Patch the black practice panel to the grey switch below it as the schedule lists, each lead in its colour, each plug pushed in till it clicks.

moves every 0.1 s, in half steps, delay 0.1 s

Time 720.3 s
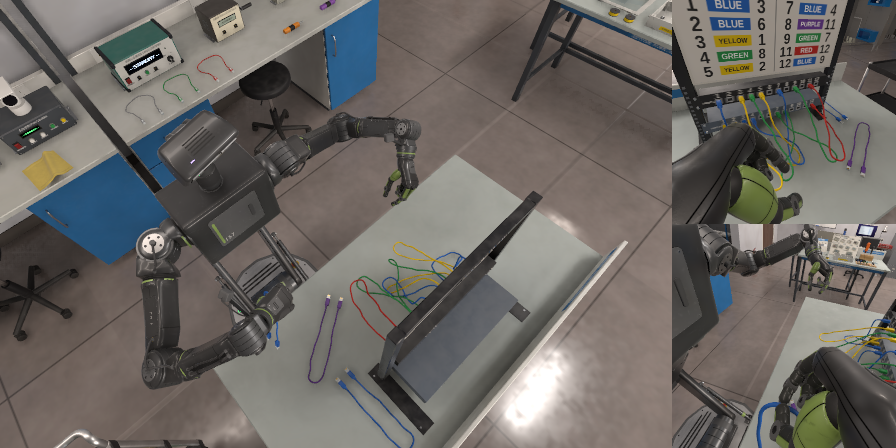C560 R441747336467587538575499566000t518537607i519552608m507544567r490542559l478541553e378746289 L530760421446577465445500584014t515474624i515433626m507456574r490460566l479461560e490758498

hold
hold
hold
hold
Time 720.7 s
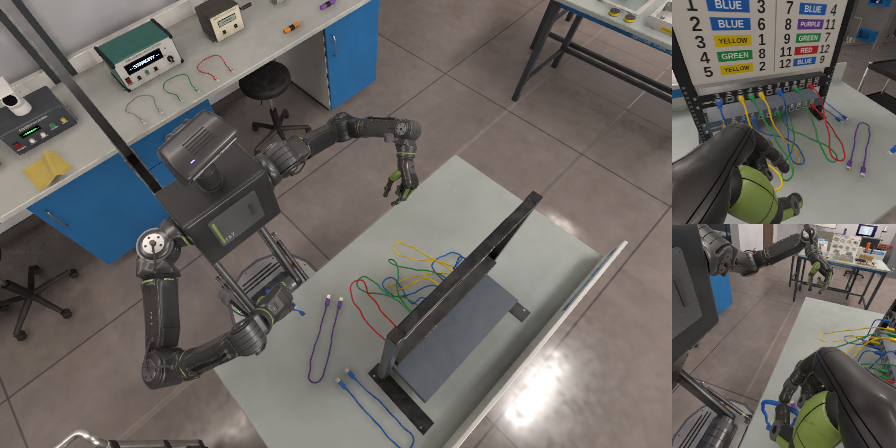C560 R441747336467587538575499566000t518537607i519552608m507544567r490542559l478541553e378746289 L530760421446577465445500584014t515474624i515433626m507456574r490460566l479461560e490758498

hold
hold
hold
hold
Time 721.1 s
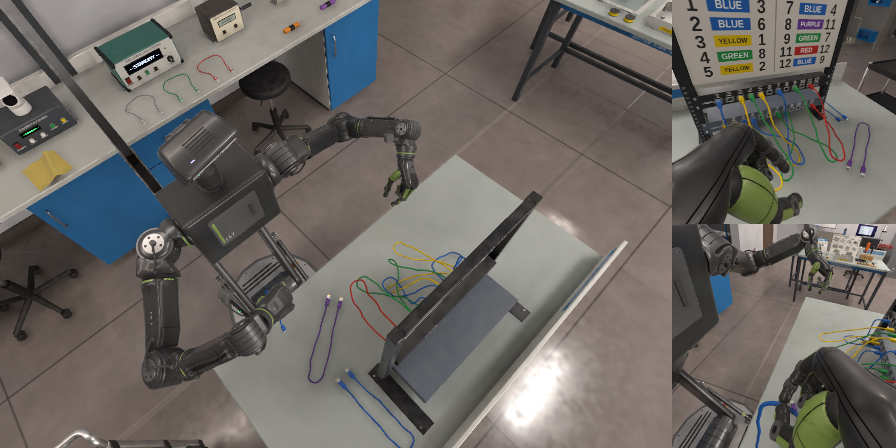C560 R441747336467587538575499566000t518537607i519552608m507544567r490542559l478541553e378746289 L530760421446577465445500584014t515474624i515433626m507456574r490460566l479461560e490758498

hold
hold
hold
hold
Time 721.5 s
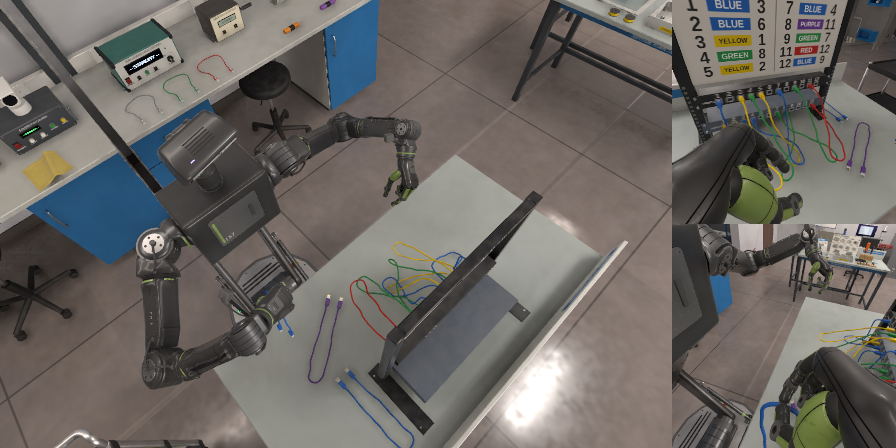C560 R441747336467587538575499566000t518537607i519552608m507544567r490542559l478541553e378746289 L530760421446577465445500584014t515474624i515433626m507456574r490460566l479461560e490758498

hold
hold
hold
hold
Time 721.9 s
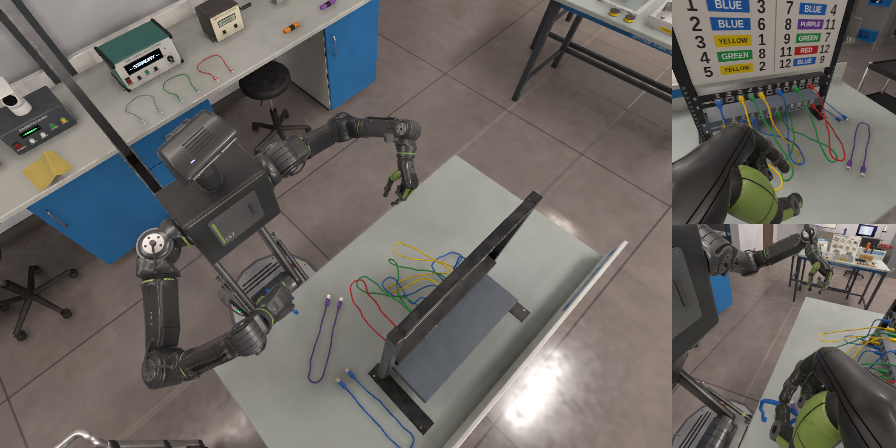C560 R441747336467587538575499566000t518537607i519552608m507544567r490542559l478541553e378746289 L530760421446577465445500584014t515474624i515433626m507456574r490460566l479461560e490758498

hold
hold
hold
hold
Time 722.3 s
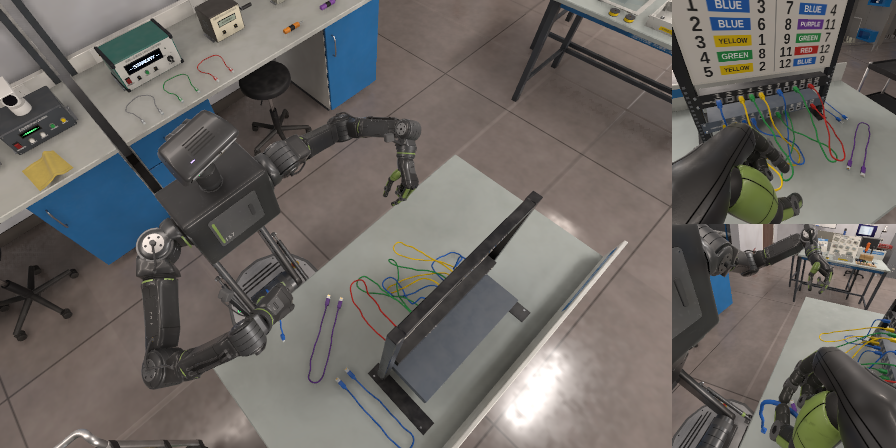C560 R441747336467587538575499566000t518537607i519552608m507544567r490542559l478541553e378746289 L530760421446577465445500584014t515474624i515433626m507456574r490460566l479461560e490758498

hold
hold
hold
hold
